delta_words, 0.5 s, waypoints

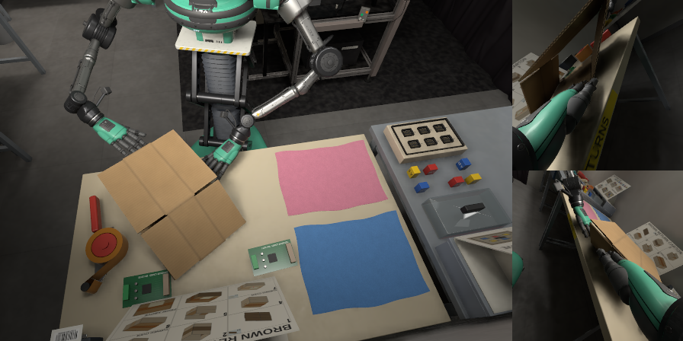R -455 856 608, 17 98 -11, 86 -20 -47, 30, tips 56 104 74, 27 143 97, 4 154 102, -17 145 97, -39 121 88. L -139 950 573, -18 96 -21, 64 27 72, 30, tips 56 -104 74, 27 -144 96, 5 -154 100, -18 -146 97, -39 -120 89. Base. Camera 1711, 0 86 51, 100 0 0

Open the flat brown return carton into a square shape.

R right 5 up 9 near 6 tipaway 0t500500500i501499500m500499500r499502497l500502497 L right 1 down 6 away 2 tipaway 1 tipright 1 close 15t500501500i499501502m500508508r500501500l499497496 B500500500
